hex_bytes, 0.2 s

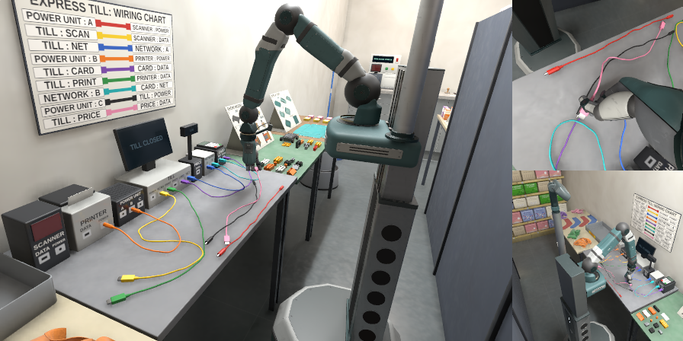R 4 464 1238, 7 80 60, -7 60 -80, 0, tips 51 53 113, 21 47 120, 5 37 70. Base. Camera 1343, 2 36 93, 100 -5 0

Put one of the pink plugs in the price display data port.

90C84984D7FA8EB916FFF800800800800800800800800800800800800
